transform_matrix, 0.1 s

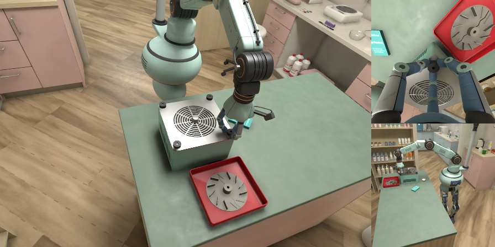R -68 -665 1006, 0 0 -100, -96 -27 0, 19, tips 0 -17 146, 16 9 146, -16 9 146. Base. Camera -414 -1051 1560, 28 62 -74, 94 -34 7
matrix: 0.268 -0.964 -0.002 -0.068 -0.964 -0.268 -0.002 -0.665 0.001 0.003 -1.000 1.006; gripper: 0.019; thumb: 0.000 -0.017 0.146; index: 0.016 0.009 0.146; middle: -0.016 0.009 0.146
base: 0.000 0.000 0.000

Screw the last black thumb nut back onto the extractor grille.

matrix: -0.208 -0.978 -0.003 -0.068 -0.978 0.208 -0.001 -0.665 0.001 0.003 -1.000 1.005; gripper: 0.005; thumb: 0.000 -0.005 0.140; index: 0.000 0.001 0.137; middle: -0.002 -0.001 0.138
